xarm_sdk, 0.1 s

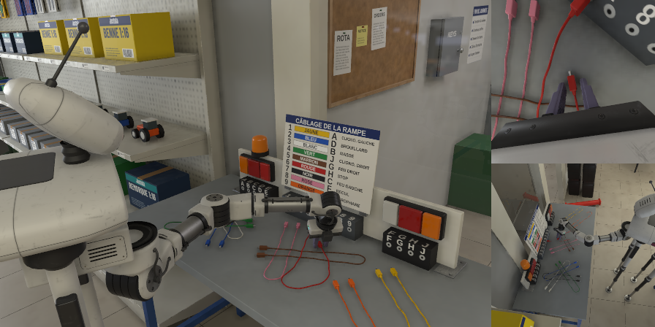R 883 217 15, 10 42 -90, 96 -27 -2, 28. Base. Camera 204 -857 800, 34 87 -35, 92 -38 -6
arm.set_servo_cartesian([882.9, 216.8, 15.4, -179.0, -25.5, 73.9])
arm.set_gripper_position(215)
base.move(0.0, 0.0, 0.0)

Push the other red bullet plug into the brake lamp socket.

arm.set_servo_cartesian([883.0, 216.9, 13.4, -179.0, -25.5, 73.8])
arm.set_gripper_position(0)
base.move(-0.1, 0.0, 0.0)
